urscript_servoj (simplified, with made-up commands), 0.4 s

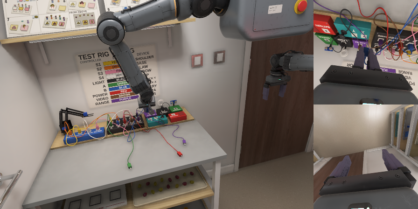R joints -46 -7 8 132 -10 -86 0, 175 -260 961, 0 0 -100, 0 100 0, 94. L joints 25 83 -95 106 19 -20 82, 333 464 941, 61 -3 -79, 4 100 -1, 15. Torso joints 721. Base. Camera -687 553 1431, 90 -13 -41, -19 -98 -10
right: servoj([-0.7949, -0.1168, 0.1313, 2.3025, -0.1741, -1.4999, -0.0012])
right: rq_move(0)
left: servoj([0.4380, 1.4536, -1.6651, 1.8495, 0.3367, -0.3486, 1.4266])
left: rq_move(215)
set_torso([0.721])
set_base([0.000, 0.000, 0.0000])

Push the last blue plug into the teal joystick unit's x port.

right: servoj([-0.7950, -0.1179, 0.1314, 2.3045, -0.1744, -1.5017, -0.0018])
left: servoj([0.4309, 1.2524, -1.7881, 1.6743, 0.7135, -0.3791, 1.3763])
left: rq_move(255)
